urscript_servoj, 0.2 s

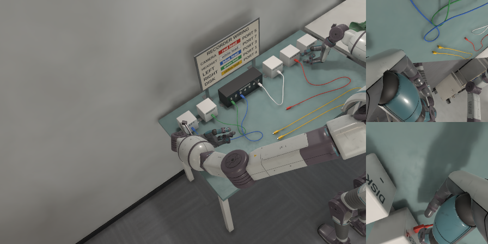R joints 30 32 -14 83 58 -73 154, 749 -314 64, 72 59 -38, -42 -7 -91, 11, tips 21 37 153, 23 82 155, 9 54 89. L joints 60 54 -71 51 142 -115 51, 537 425 215, -49 -77 41, 18 37 91, 11, tips 21 -36 153, 23 -80 155, 9 -54 93. Torso joints 553. Base. Camera -248 924 1560, 58 -21 -79, -55 -81 -19
servoj([0.5217, 0.5619, -0.2431, 1.4494, 1.0127, -1.2780, 2.6893]) # right
rq_move(232) # right
set_thumb([0.021, 0.037, 0.153]) # right
set_index([0.023, 0.082, 0.155]) # right
set_middle([0.009, 0.054, 0.089]) # right
servoj([1.0430, 0.9484, -1.2330, 0.8977, 2.4732, -2.0037, 0.8960]) # left
rq_move(231) # left
set_thumb([0.021, -0.036, 0.153]) # left
set_index([0.023, -0.080, 0.155]) # left
set_middle([0.009, -0.054, 0.093]) # left
set_torso([0.553])
set_base([0.000, 0.000, 0.0000])

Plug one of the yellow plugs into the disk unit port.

servoj([0.4862, 0.6072, -0.2310, 1.5422, 0.9927, -1.3076, 2.7243]) # right
set_index([0.023, 0.081, 0.155]) # right
set_middle([0.009, 0.054, 0.092]) # right
servoj([1.0433, 0.9496, -1.2327, 0.8997, 2.4731, -2.0033, 0.8962]) # left
rq_move(232) # left
set_middle([0.009, -0.054, 0.092]) # left
